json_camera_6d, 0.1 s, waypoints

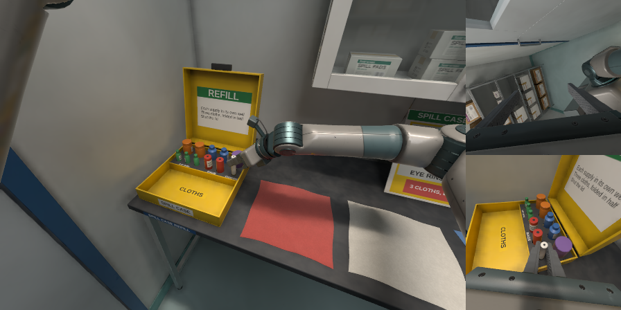R 0 23 677, -53 25 81, 69 -43 58, 16. L -291 -61 -174, -22 97 -8, 37 16 92, 128. Base. Head -2 36. Camera 513, 0 -81 -59
{"right": {"position": [0.000, 0.023, 0.677], "rotation": [-0.490, -0.870, -0.057, 0.691, -0.427, 0.583], "gripper": 0.016}, "left": {"position": [-0.291, -0.061, -0.174], "rotation": [-0.904, -0.171, 0.393, 0.367, 0.162, 0.916], "gripper": 0.128}, "base": [0.000, 0.000, 0.000], "head": [-0.036, 0.629]}

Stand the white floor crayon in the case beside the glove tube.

{"right": {"position": [0.000, 0.027, 0.680], "rotation": [-0.487, -0.872, -0.050, 0.697, -0.423, 0.580], "gripper": 0.013}, "left": {"position": [-0.290, -0.061, -0.175], "rotation": [-0.900, -0.172, 0.401, 0.375, 0.162, 0.913], "gripper": 0.128}, "base": [0.000, 0.000, 0.001], "head": [-0.037, 0.629]}
